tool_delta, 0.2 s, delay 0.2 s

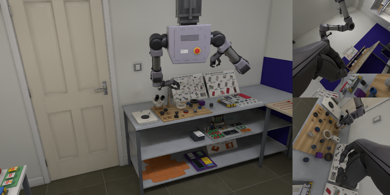R 645 426 2037, 25 91 34, -97 22 11, 4, tips 15 33 108, 22 60 109, 5 44 74, -11 40 66, -27 38 59. L 284 621 2026, 79 62 -2, -59 76 29, 5, tips 16 -36 125, 21 -55 125, 5 -57 126, -12 -43 56, -28 -40 51. Base. Camera 1639, -2 33 94, 100 5 0

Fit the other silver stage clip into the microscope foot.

R500500500500500500501t500499500i500500500m500500500r500500500l500500499 L523517457476541460495t500488496i500505498m500506498r500500500l500500500 B500500500
